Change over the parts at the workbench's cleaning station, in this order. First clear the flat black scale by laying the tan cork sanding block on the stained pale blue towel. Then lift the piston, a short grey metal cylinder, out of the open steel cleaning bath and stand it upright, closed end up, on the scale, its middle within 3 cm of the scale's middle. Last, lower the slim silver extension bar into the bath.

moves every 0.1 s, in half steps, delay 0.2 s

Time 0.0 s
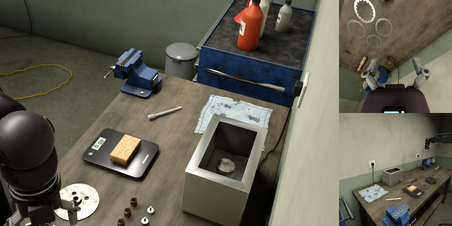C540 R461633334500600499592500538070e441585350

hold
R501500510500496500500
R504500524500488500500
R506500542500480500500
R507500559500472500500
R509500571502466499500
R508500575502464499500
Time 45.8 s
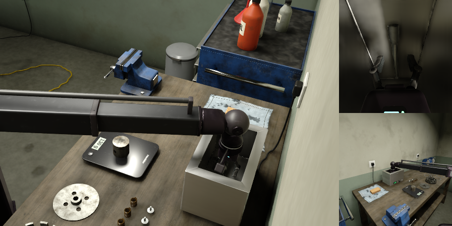C540 R557714441500600500408500538058e532666443

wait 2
R499498498
R499490498e498490501
R500478500e500480500
R500466500e500468500
R500458500e500460500
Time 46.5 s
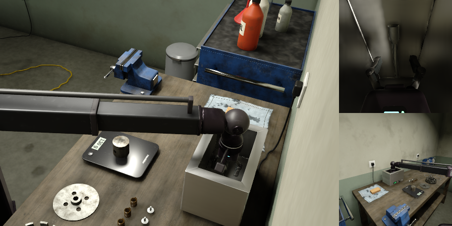C540 R557712441500600500408500538060e532663443

R500448500e500456500
R500442500e500456500
R500442500e498456501
R500444500e498458501
R500442500e498458501
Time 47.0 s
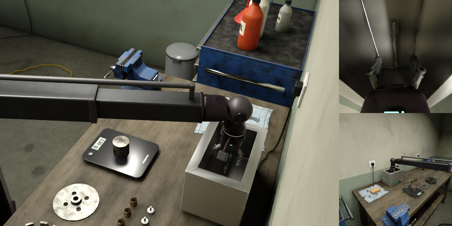C540 R557700441500600500408500538060e532651443

R500444500e498458501
R500442500e498458501
R499444498e498458501
R499444498e498456501
R500444500e500458500
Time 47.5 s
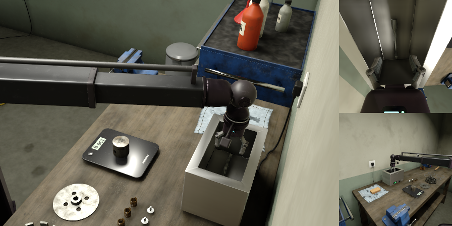C540 R557687441500600500408500538060e532639443

R500444500e500456500
R500444500e500458500
R500446500e500458500
R500452500e500458500
R500464500e500464500
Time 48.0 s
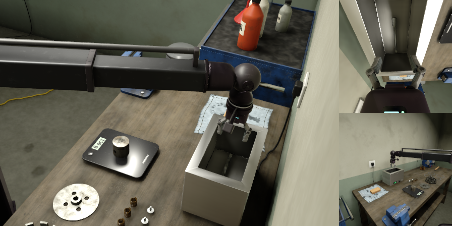C540 R557675441500600500408500538060e532626443

R500482500e500482500
hold
hold
hold
hold
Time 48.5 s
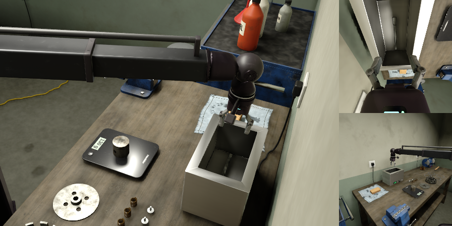C540 R557670441500600500408500538060e532621443

hold
hold
hold
hold
hold
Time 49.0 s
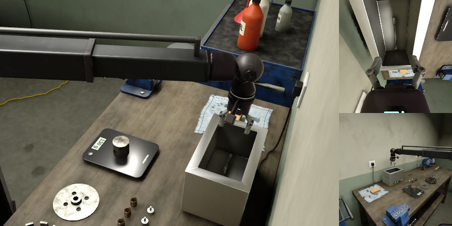C540 R557670441500600500408500538060e532621443

hold
hold
hold
hold
hold
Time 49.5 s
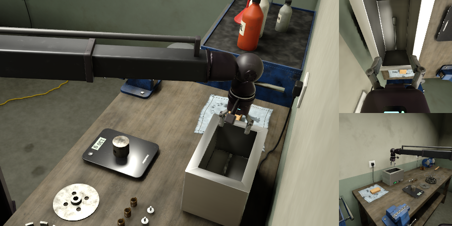C540 R557670441500600500408500538060e532621443

done
